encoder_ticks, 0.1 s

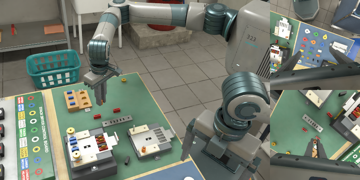R joints 80 65 -81 103 -95 91 -56, 569 -440 98, 0 -1 -100, 100 6 0, 15. L joints 105 20 -89 76 102 -99 57, 682 92 294, 0 0 -100, 0 100 0, 128. Torso joints 737. Base. Camera 1069 154 845, -58 -48 -66, -67 74 5
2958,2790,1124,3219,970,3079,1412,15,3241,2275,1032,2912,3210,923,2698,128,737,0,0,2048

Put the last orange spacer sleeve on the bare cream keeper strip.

2972,2721,1112,3296,976,3091,1558,0,3241,2275,1032,2912,3210,924,2698,128,737,0,0,2048
